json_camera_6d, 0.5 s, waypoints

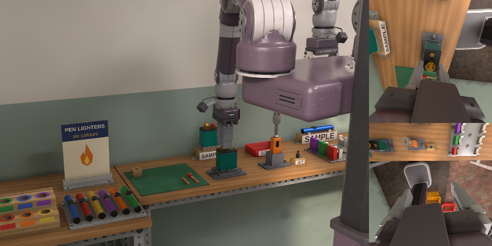R 426 -145 1501, 0 96 28, 84 -15 51, 94. L 130 65 1552, 0 96 28, 33 27 -91, 33. Base. Camera 1408, 0 -96 -28
{"right": {"position": [0.426, -0.145, 1.501], "rotation": [-0.536, -0.234, 0.811, 0.844, -0.151, 0.514], "gripper": 0.094}, "left": {"position": [0.130, 0.065, 1.552], "rotation": [0.944, -0.092, 0.317, 0.330, 0.267, -0.905], "gripper": 0.033}, "base": [0.000, 0.000, 0.000]}

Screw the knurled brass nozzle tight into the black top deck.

{"right": {"position": [0.426, -0.145, 1.501], "rotation": [-0.536, -0.233, 0.812, 0.844, -0.153, 0.513], "gripper": 0.094}, "left": {"position": [0.130, 0.066, 1.552], "rotation": [0.399, -0.254, 0.881, 0.917, 0.113, -0.383], "gripper": 0.033}, "base": [0.000, 0.000, 0.000]}
